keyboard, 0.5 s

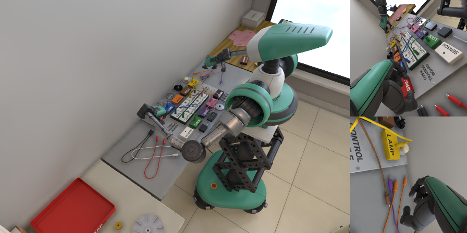R 268 1040 1419, 12 86 50, -99 8 9, 13, tips 17 27 107, 17 67 108, 6 43 74, -10 40 66, -21 39 60. L -78 1011 866, -2 99 12, -61 8 -79, 17, tips 17 -25 106, 17 -69 108, 6 -44 74, -10 -40 66, -22 -39 60. Base. Camera 1942, 0 75 67, 100 0 0

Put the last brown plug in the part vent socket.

R> d2 f20 w1 k2 e19 j5 L> a20 f26 s40 i8 e17 j8
